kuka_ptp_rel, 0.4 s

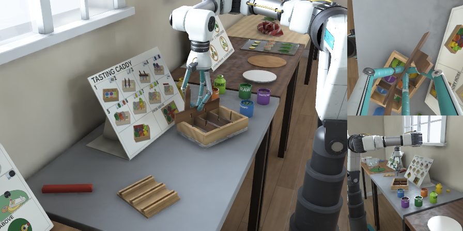R joints 97 44 -96 113 -87 86 -71, 429 -102 142, 1 1 -100, 76 -65 1, 0, tips 0 -8 199, 2 4 198, -5 4 197. Torso joints 394. Base. Camera 321 1087 693, 14 -89 -44, -99 -16 0

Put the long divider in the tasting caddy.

PTP_REL {A1 -1.55, A2 9.97, A3 -2.36, A4 5.91, A5 -3.45, A6 -1.64, A7 -3.63}
GRIP(23.6)
SET_torso({t1 0.9})
